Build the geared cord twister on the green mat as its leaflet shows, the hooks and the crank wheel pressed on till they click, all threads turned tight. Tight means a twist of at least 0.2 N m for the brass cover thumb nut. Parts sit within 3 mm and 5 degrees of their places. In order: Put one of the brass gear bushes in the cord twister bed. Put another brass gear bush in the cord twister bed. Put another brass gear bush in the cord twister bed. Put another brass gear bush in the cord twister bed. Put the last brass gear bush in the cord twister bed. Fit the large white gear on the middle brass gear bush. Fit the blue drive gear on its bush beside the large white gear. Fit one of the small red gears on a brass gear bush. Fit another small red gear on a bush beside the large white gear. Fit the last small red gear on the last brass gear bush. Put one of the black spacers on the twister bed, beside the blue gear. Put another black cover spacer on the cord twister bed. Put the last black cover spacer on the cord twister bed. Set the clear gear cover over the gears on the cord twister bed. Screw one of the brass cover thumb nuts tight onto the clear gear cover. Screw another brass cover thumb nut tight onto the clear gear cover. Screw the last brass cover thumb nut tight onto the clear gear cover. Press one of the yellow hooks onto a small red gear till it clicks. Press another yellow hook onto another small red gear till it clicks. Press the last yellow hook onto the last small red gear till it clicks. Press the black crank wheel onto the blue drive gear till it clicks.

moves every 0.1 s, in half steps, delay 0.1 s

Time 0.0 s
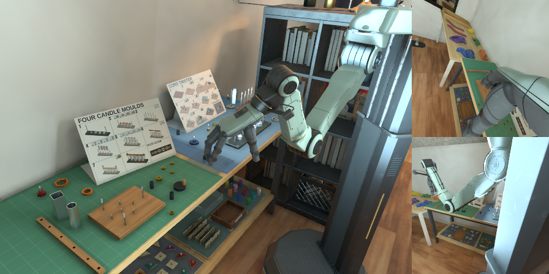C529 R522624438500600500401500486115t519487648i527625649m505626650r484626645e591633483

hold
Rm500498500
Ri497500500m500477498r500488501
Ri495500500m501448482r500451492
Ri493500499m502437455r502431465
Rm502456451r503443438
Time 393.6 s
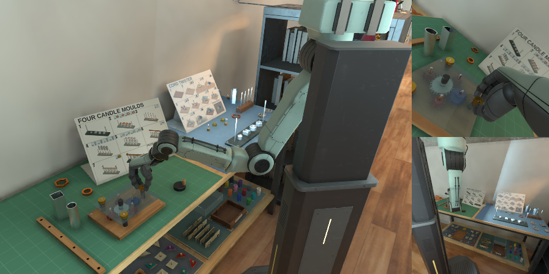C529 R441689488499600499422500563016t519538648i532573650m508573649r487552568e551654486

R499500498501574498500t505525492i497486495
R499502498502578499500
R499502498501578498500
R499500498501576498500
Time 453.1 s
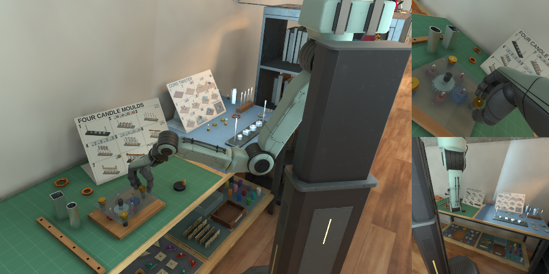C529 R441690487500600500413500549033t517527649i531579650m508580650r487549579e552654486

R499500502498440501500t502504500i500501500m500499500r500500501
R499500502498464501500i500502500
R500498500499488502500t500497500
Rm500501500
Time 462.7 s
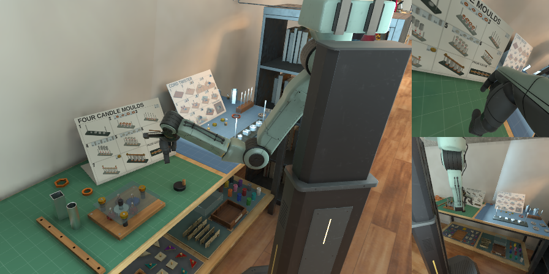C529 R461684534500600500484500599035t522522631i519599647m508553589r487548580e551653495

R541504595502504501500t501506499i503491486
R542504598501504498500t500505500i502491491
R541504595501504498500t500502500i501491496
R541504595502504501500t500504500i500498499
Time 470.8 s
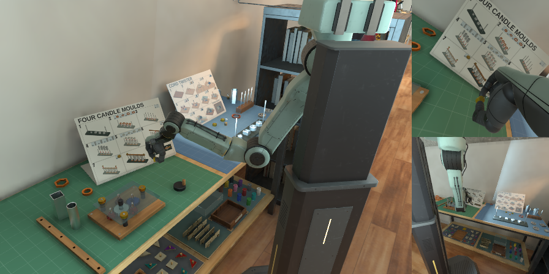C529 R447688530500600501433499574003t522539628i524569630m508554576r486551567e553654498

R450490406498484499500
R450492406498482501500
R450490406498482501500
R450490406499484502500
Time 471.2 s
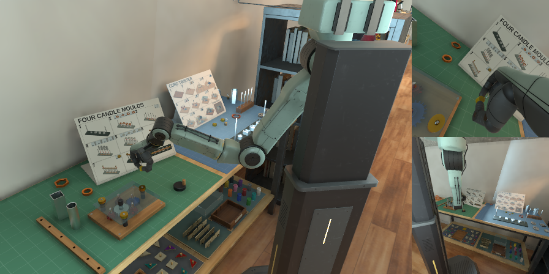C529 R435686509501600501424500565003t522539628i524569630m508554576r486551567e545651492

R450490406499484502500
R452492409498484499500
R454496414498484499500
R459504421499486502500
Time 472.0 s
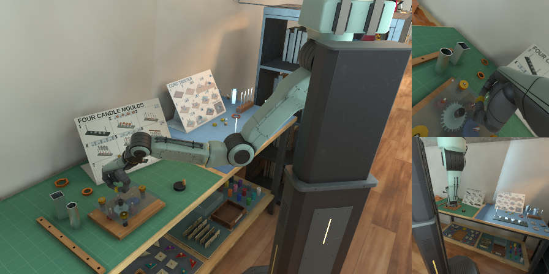C529 R419689478501600501413500550003t522539628i524569630m508554576r486551567e531641481

hold
hold
R504502499501500504500
R509506496500498506500
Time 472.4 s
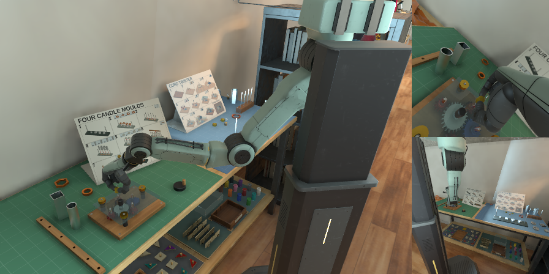C529 R419689478500600500413500550003t522539628i524569630m508554576r486551567e532642481

R507508498
R502508501
R500508500
R499508502502502501500
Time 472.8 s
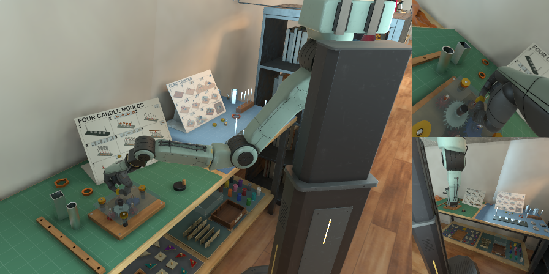C529 R420691477497600500413498549003t522539628i524569630m508554576r486551567e534644481

R499506502
R500504500500500500500
R500506500
R501506498
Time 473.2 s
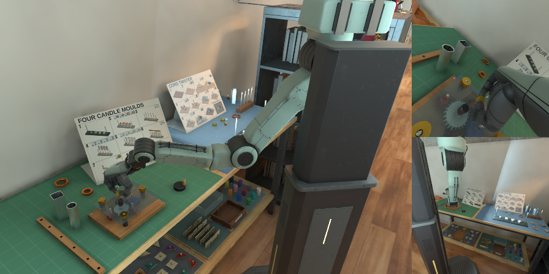C529 R420692478497600501413497550003t522539628i524569630m508554576r486551567e534644481

R501504498
hold
R502500501
hold
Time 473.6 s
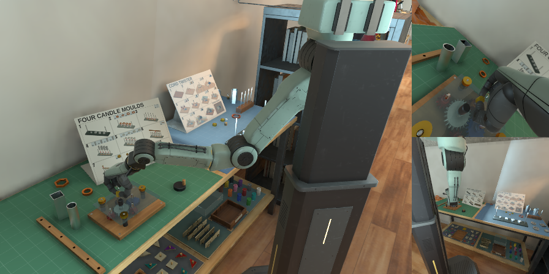C529 R420693477497600501413497550003t522539628i524569630m508554576r486551567e534644481

hold
hold
Rt503515494i503486493m500500501r500500501
R500500500t504521489i504481488
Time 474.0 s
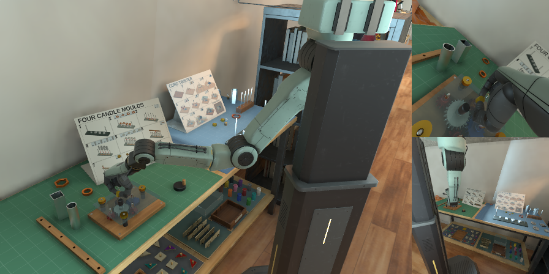C529 R420693478497600501413497550003t522539628i524569630m508554576r486551567e535644481

R500506500i504480488
R500512500t503522489i503479487m500500499
R500514500t504522489
R502518501
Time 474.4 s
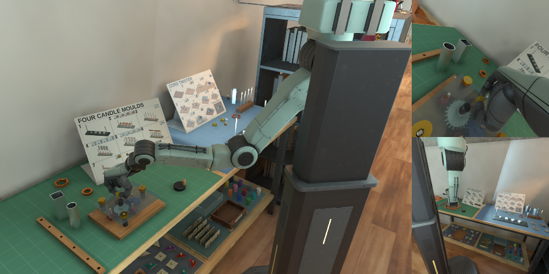C529 R420694477497600501413497550002t522540628i525569630m508554576r486551568e534644481

R502522501
R502524501
hold
hold
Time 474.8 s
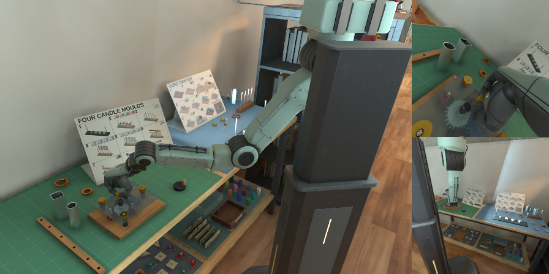C529 R420694478496600501413496550002t522540628i525569630m508554576r486551568e534644481

hold
R502504501
R502490501
R500488500
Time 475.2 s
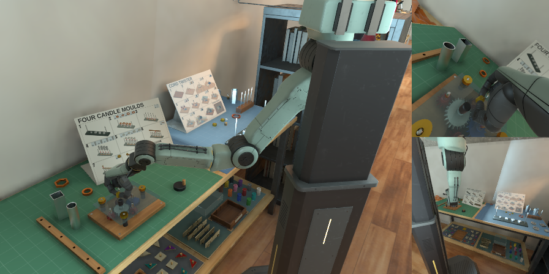C529 R420694478497600501413497550002t522540628i525569631m508554576r486551568e535644481

R501490498
hold
hold
hold
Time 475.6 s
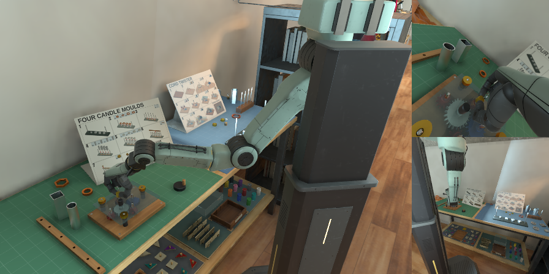C529 R420693478498600501413497550002t523540629i525569631m508554576r486551568e535644481

R500498500t502515493i502485491
R500504500t501504498i501496498
Rt500499500i501500500
R501500502i500501500
R501478502i500501500
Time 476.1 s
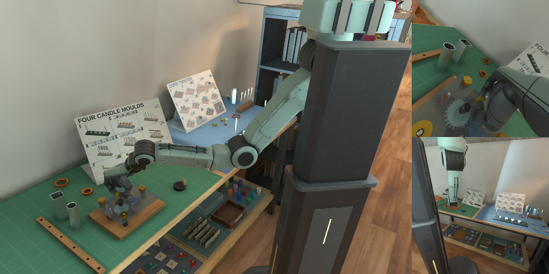C529 R420694477497600501413497550004t522539629i525570632m508554576r486551568e534644481

R503456503t500499500
R512438516t500497499i500503499
R523434536500502500500t500493501i499508499m500499506r500498505
R538458563500504500500t500492501i498510499m500498509r500497508
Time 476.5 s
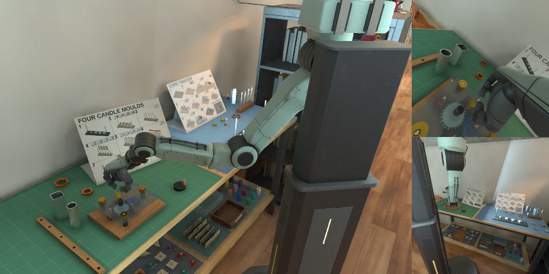C529 R421685479497600501413497550006t522537629i525572631m508554576r486551568e535644482

R550488586499506498500t500496500i499506500m500498509r500497508
R557504596499506498500t500500499m500500507r500499506
R558506594501504498500m500501505r500500504
R558508592501504498500
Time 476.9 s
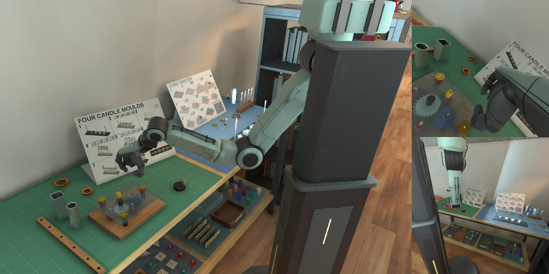C529 R431679496497600500415497553016t522531629i523581631m508551586r487548577e543649488

R557508592501506498500
R556508594501506498500
R556506594501506498500
R556506594501506498500
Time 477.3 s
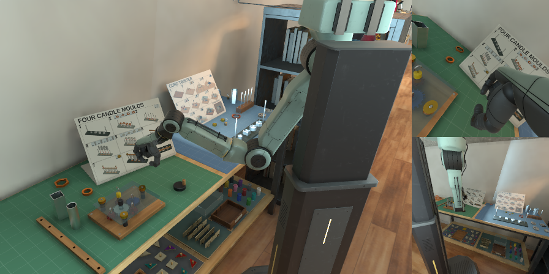C529 R444681517497600500417498556016t522532629i523581631m508552589r487548579e553654495

R556506594501506498500
R558508594501506498500
R556506594500506500500
R554506593502506501500
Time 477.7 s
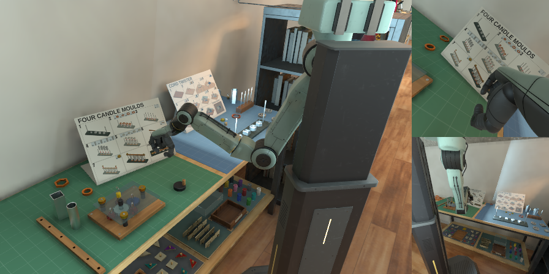C529 R456682538498600500420498560016t522532629i523581631m508552589r487548579e561657501

R556506594502506499500
R557506592501506498500
R556504594501506498500
R556506594501506498500
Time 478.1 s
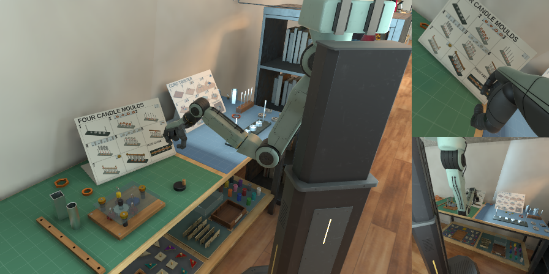C529 R469684559498600500422499563016t522532629i523581631m508552589r487548579e567658505

R555506591500506500500
R555506591502506501500
R556506594502506499500
R556506594501506498500
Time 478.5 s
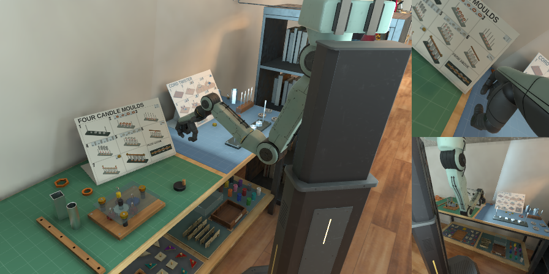C529 R481685580498600500425499566016t522532629i523581631m508552589r487548579e570658511

R556504594500506500500
R557506592500506500500
R557506592502506499500
R556504594502506499500
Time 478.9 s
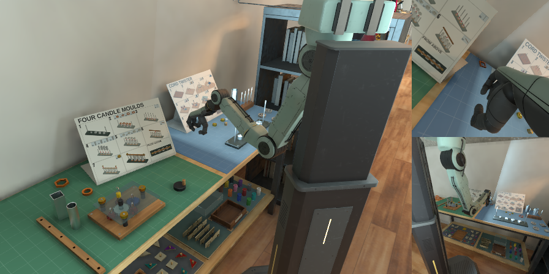C529 R494686601499600499428499569016t522532629i523581631m508552589r487548579e571656519

R556504594500506500500
R556506594500506500500
R556506594502506499500
R555504591502506499500
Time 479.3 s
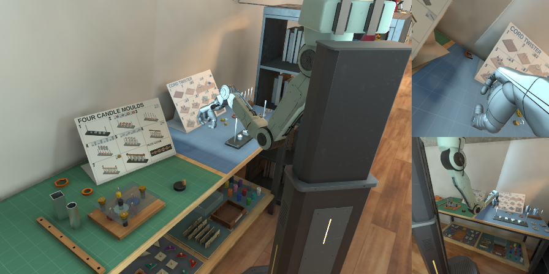C529 R507688622499600499431500572016t522532629i523581631m508552589r487548579e572652530

R555504591
R556504594502506501500
R557506592500506500500
R557506592501506498500
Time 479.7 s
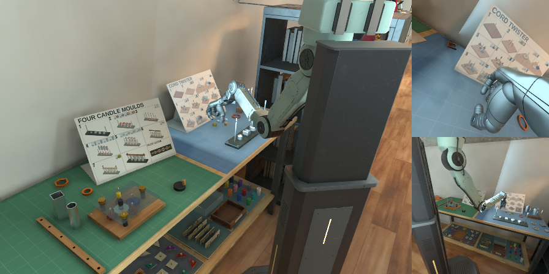C529 R519689642499600499434500575016t522532629i523581631m508552589r487548579e573646544

R555504591502506499500
R551508584502506501500
R545514576502506501500
R530524553
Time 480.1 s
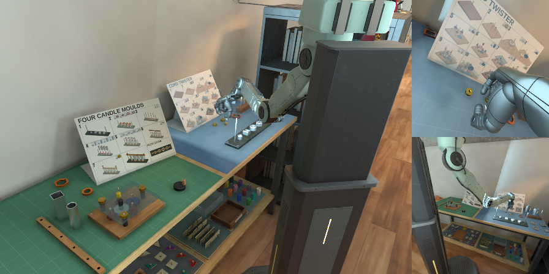C529 R532691662499600499437501578016t522532629i523581631m508552589r487548579e576635559

R515532527
R504524507
hold
R499502498
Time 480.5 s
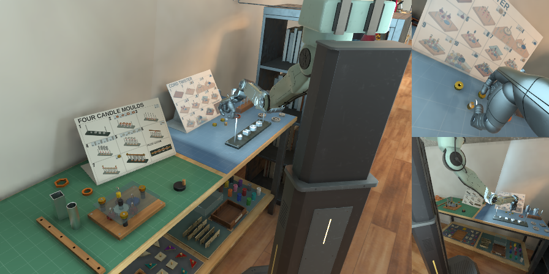C529 R536696670499600499438500579016t522532629i523581631m508552589r487548579e577628567

hold
hold
hold
R501518498
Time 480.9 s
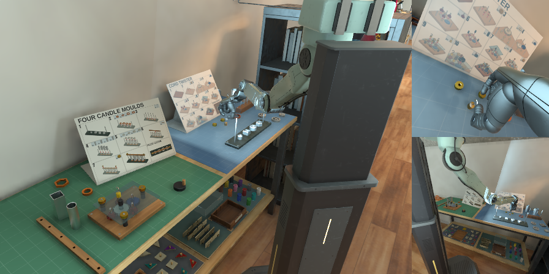C529 R536696670499600500438500579016t522532629i523581631m508552589r487548579e577628566

R501534498501502498500
R501538498
R498534499
R500530500
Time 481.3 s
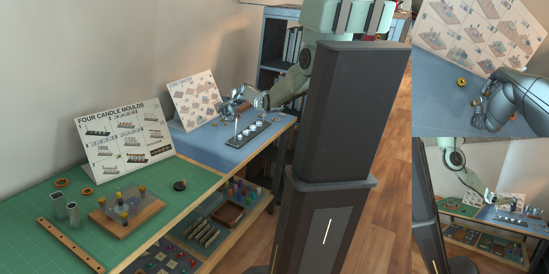C529 R536702670500600500439501579016t522532629i523581631m508552589r487548579e576628567

R500522500
R500514500
R500508500
R500504500
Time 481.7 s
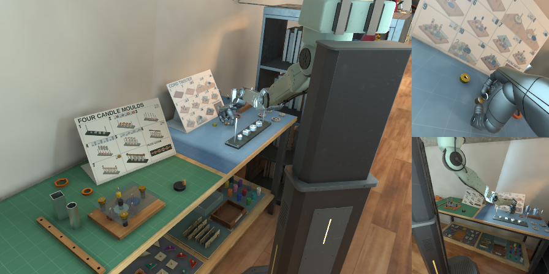C529 R536708670500600500439500579016t522532629i523581631m508552589r487548579e576625569

hold
hold
R500500500t500501500i500498500
Rt500505500i500495500
Ri500495500
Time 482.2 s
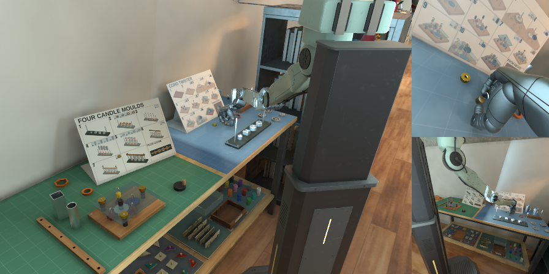C529 R536708670500600500439500579015t522532629i523580631m508552589r487548579e576625569

Ri501495500
Rt500502500i501495500
Ri501495500
Rt500502500i500495500
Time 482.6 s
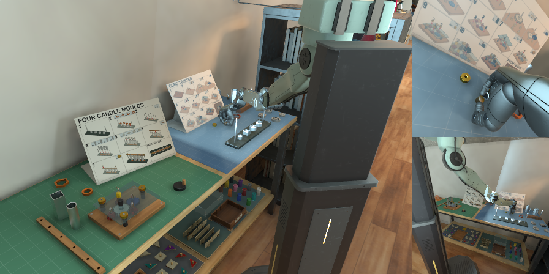C529 R536708670500600500439500579006t522537629i524573631m508552589r487548579e576625569

Rt500503500i500495500
Rt500500499i500498498
Rt501504497i501495496m500500497r500500498
Rt501508496i502492495m500500496r500500496
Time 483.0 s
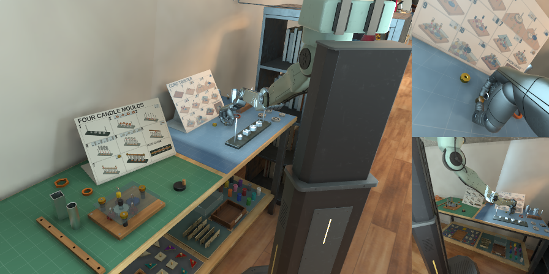C529 R536708670500600500439500579005t522537629i524570631m508552589r487548579e576625569

Rm500500496
Rt501509497i502492497m500500496r500500496
Ri501491497m500500496r500500497
R500496500t501509497i501491496m500500496r500500497
